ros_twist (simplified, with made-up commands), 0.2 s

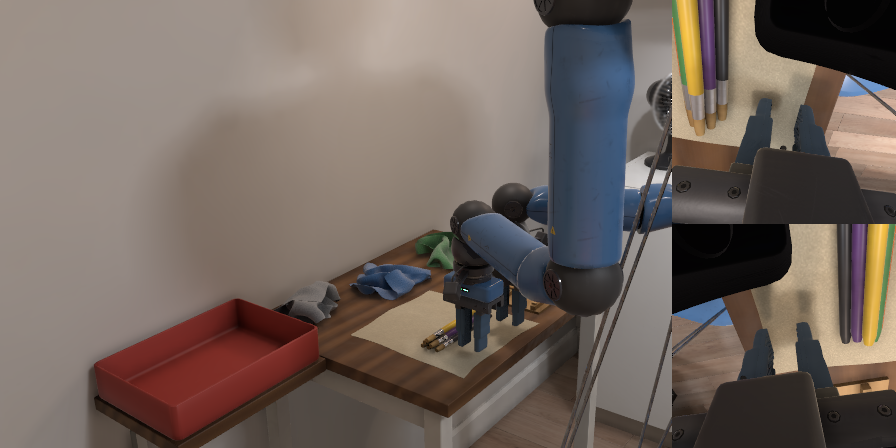R 336 -48 34, 0 0 -100, 100 2 0, 24. L 333 79 34, 0 0 -100, -100 -2 0, 24. Base. Camera -393 1121 702, 67 -66 -33, -71 -70 -5

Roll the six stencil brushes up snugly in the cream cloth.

right_twist: {linear: {x: -0.003, y: 0.004, z: -0.032}, angular: {x: 0.00, y: 0.00, z: 0.00}}
right_gripper: {position: 0.024}
left_twist: {linear: {x: -0.003, y: -0.003, z: -0.032}, angular: {x: 0.00, y: 0.00, z: 0.00}}
left_gripper: {position: 0.024}
cmd_vel: {linear: {x: 0.000, y: 0.000}, angular: {z: 0.00}}
